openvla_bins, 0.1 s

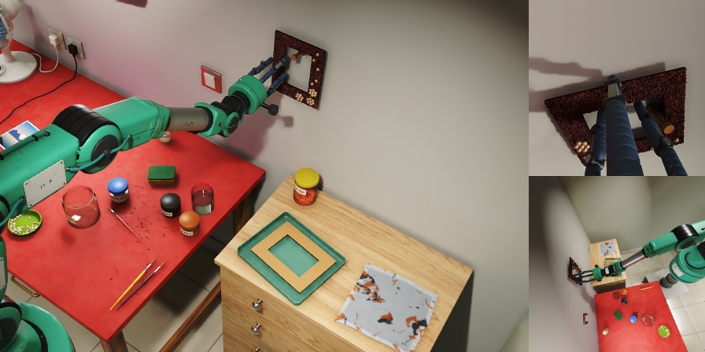R 46 -336 1840, 56 -60 57, -37 -79 -48, 56. Camera 1660, 3 -67 -74

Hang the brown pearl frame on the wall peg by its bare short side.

128 128 129 128 128 128 93
